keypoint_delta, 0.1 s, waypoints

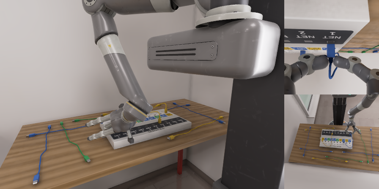R -135 332 717, -43 58 69, -87 -4 -50, 7, tips 0 -18 158, 30 126 156, 0 13 161, -30 126 155. Base. Camera 404, 0 23 97, 100 1 0

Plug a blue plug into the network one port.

R499505502493500496506500503t500509494i500500500m500486492r500499501 B501500500
